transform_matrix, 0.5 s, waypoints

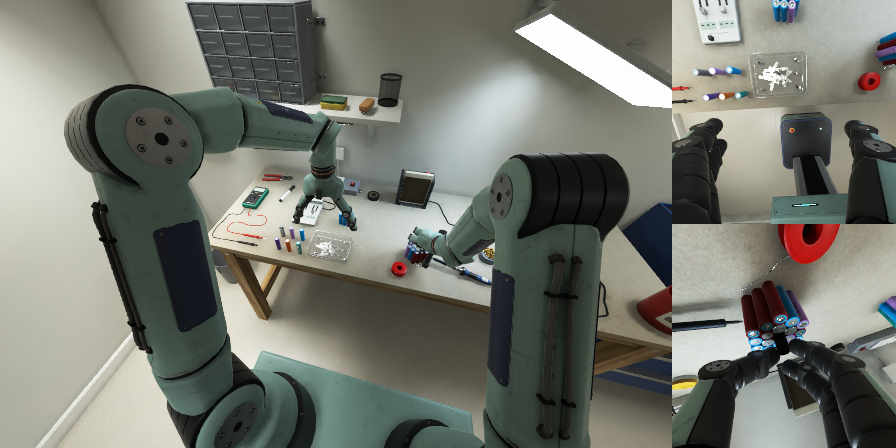R 689 -153 99, 70 13 -71, 17 93 33, 6, tips 0 -17 177, 15 15 179, -15 8 177. L 550 185 255, 0 0 -100, 0 -100 0, 152, tips 0 92 177, 15 -91 178, -15 -91 178. Camera 48 20 779, 68 17 -72, 25 -97 0
right matrix: -0.698 0.166 0.697 0.689 0.348 0.929 0.127 -0.153 -0.626 0.331 -0.706 0.099; gripper: 0.006; thumb: 0.000 -0.017 0.177; index: 0.015 0.015 0.179; middle: -0.015 0.008 0.177
left matrix: 1.000 -0.001 0.000 0.550 -0.001 -1.000 0.000 0.185 0.000 0.000 -1.000 0.255; gripper: 0.152; thumb: 0.000 0.092 0.177; index: 0.015 -0.091 0.178; middle: -0.015 -0.091 0.178

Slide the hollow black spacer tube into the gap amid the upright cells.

right matrix: -0.698 0.166 0.697 0.689 0.348 0.929 0.127 -0.153 -0.627 0.331 -0.706 0.097; gripper: 0.004; thumb: 0.000 -0.016 0.177; index: 0.015 0.013 0.178
left matrix: 1.000 0.000 0.000 0.550 0.000 -1.000 0.000 0.185 0.000 0.000 -1.000 0.255
